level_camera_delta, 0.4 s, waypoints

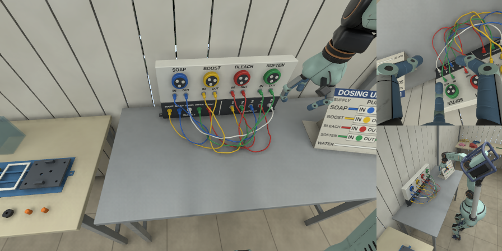R 347 340 416, -1 98 18, -58 -15 80, 70, tips 0 -43 147, 37 21 146, -37 22 146. Base. Head -6 49. Camera 676, 0 75 66, 100 0 0

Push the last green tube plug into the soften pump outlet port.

done
